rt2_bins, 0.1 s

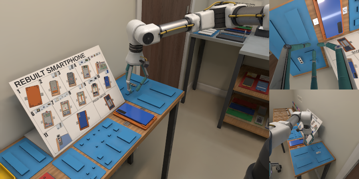R 605 -203 61, 5 3 -100, 79 60 6, 28, tips 0 -21 199, 17 10 199, -18 10 199. Base. Camera 149 524 612, 44 -72 -54, -85 -53 1

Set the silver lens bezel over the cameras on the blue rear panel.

0 137 114 127 128 126 104 232 128 119 131 140 135 133 116 135 133 128 128 128
